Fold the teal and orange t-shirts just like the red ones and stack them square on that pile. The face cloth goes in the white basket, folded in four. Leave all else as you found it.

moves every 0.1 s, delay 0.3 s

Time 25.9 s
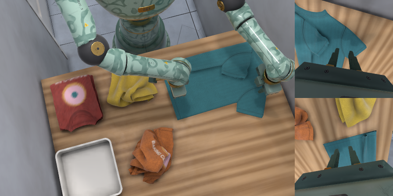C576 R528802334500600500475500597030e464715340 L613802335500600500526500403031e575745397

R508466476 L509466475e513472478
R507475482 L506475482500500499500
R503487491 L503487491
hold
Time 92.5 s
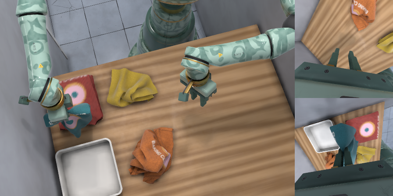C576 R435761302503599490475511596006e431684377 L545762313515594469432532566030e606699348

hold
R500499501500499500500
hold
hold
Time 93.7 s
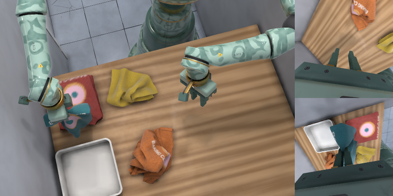C576 R435761302503599490474511596006e431684377 L545762313515594469432532566030e606699348

R501505496
R502511492
R504518490499500500500
R503522491498500500500
R501526498497500500500
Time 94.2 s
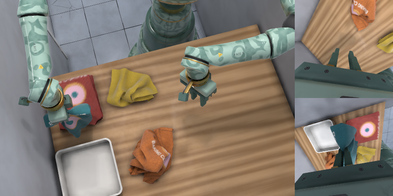C576 R435762301503599490474511596006e432685377 L545762313515594469432532566030e606699348

R498526506497500500500
R495525512497500500500
R495524515497499499500
R495522517497499499500
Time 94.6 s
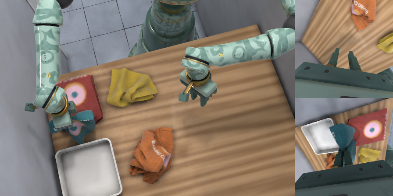C576 R436772299503599488475513596006e442693374 L545762313515594470432532566030e606699348

R495520520497500499500
R494519522497500499500
R494518523498500499500
R494518522498500499500
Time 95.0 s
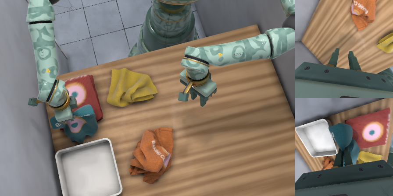C576 R434782305504599484474517595006e433696379 L545762313515594470432532566030e606699348

R494518521498500499500
R494519521497500499500
R495519521497500499500
R495519521497500499500
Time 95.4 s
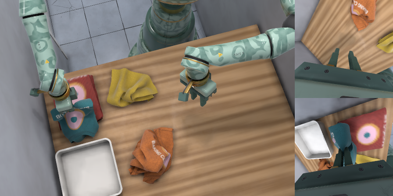C576 R432789313505598481475520595006e423698386 L545762313515594469432532566030e606699348

R494519521498500499500
R494519521498500499500
R494519521498500499500
R494519521498499499500
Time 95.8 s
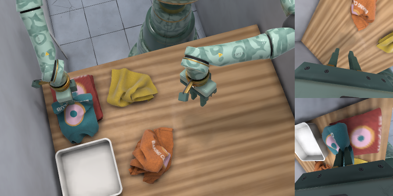C576 R430797322506597477475524594006e417701393 L545762313515594470432532566030e606699348

R494518521498499500500
R494518521498500500500
R495518521498500499500
R496515516498500499500
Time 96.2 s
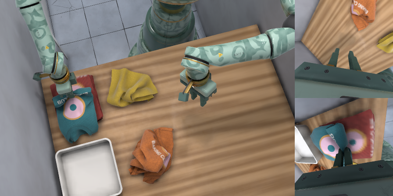C576 R427806331508596474475527593006e413705399 L545762313515594470432532566030e606699348

R496511512498500500500
R498506507
hold
hold
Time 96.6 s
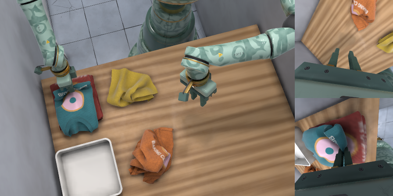C576 R426813339508595471475530592006e411708405 L545762313515594469432532566030e606699348

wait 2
R500500504501500500500
R500500506
R500499508501501500500
R500499508
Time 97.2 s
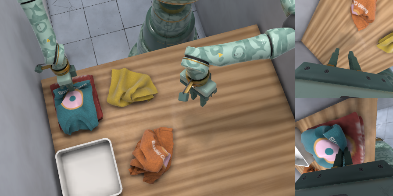C576 R425814340508595470475531592006e411709406 L545762313515594469432532566030e606699348

R500499508501500501500
R501499507
R500499504501500500500
hold
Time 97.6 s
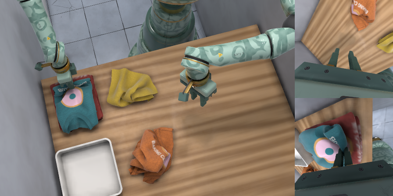C576 R425814343508595471476530592006e410708407 L545762313515594469432532566030e606699348

hold
hold
R500500501501500501513
R500500501502500501523
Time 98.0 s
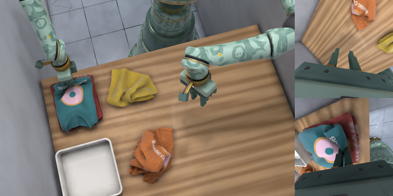C576 R425813344508596472476529593006e409708408 L545762313515594469432532566030e606699348

R500500503502500501500
R499499507503500501500
R497500512503500501500
R495500516503500501500
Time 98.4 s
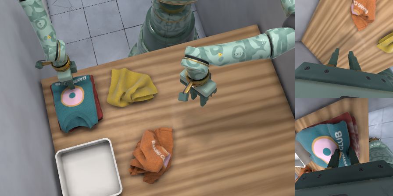C576 R425814345507596474476527593029e409708408 L545762313515594469432532566030e606699348

R495500519504500501500
R496500518504500501500
R496500517504500501500
R496499515503500501500
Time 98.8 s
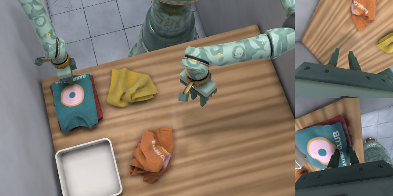C576 R424814349505597477475524594029e408707409 L545762313515594469432532566030e606699348

R498495512503500500500
R501491509503500500500
R506481507502500501500
R509473506502500501500
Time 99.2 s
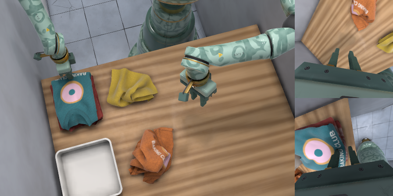C576 R422813356504598483475518595029e405705411 L545762313515594470432532566030e606699348

R510473505
R509479504502500500500
R505488502
hold
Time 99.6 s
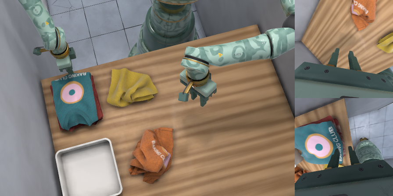C576 R425805359503599486475515596029e402700414 L545762313515594469432532566030e606699348

hold
hold
R501499496499504499503
R502498492499508498508
R504497486498513497500
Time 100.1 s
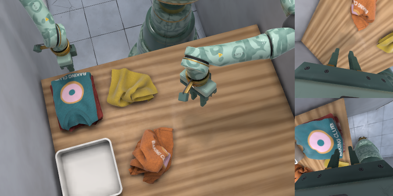C576 R426801360503599487475514596029e401697415 L545762313515594470432532566030e606699348

R504497482497516497505
R504497480497518497500
R504498481497519497506
R504499481497519496500
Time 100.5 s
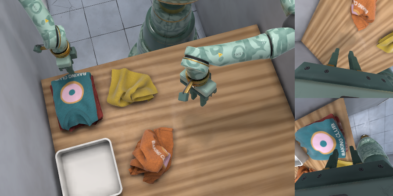C576 R427801357504599485485515598037e401698414 L545762313515594469432532566030e606699348

R503498480497518496505
R503498480497518496500
R503499482497518497506
R503499482496519497500
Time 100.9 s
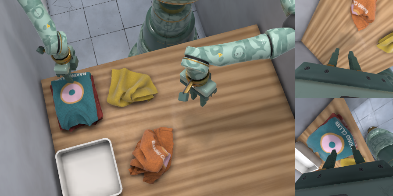C576 R429800348504598480513519597048e403700411 L545762313515594469432532566030e606699348

R502499482496518497505
R502500482497518495500
R502500481498517494504
R503501480498517493500
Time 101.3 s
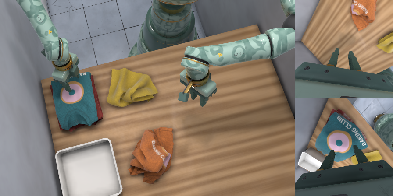C576 R430799340503597475539522589059e406703408 L545762313515594469432532566030e606699348

R503502480498517492505
R502503479498517492500
R501504479498517492504
R502506480498517492500
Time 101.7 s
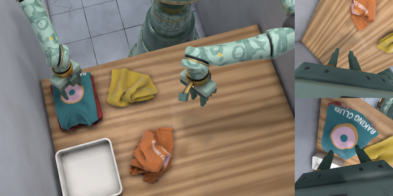C576 R430800333504596471559521578068e410706405 L545762313515594469432532566030e606699348

R502506481498517492504
R501506482498517492500
R501507484498517492505
R501508487498517492500
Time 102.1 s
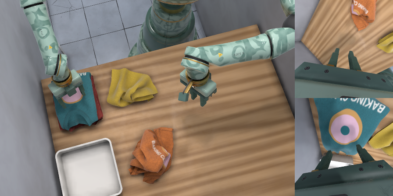C576 R431802323508594467581513558077e415711402 L545762313515594469432532566030e606699348

R501509490498516493500
R500510494499511495500
R501510496499506498500
R500512499
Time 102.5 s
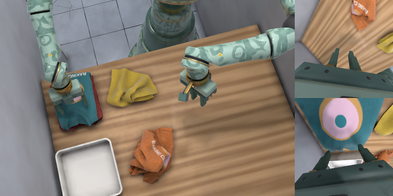C576 R432805316510592463593504536086e422715398 L545762313515594469432532566030e606699348

R501514499
R500513499500500500500
R500509500
R500505501
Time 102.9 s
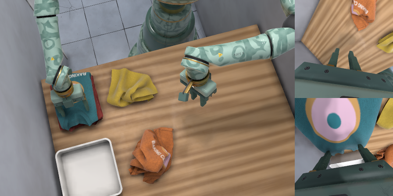C576 R432810314510591461597500525086e427719396 L545762313515594469432532566030e606699348

hold
hold
hold
hold
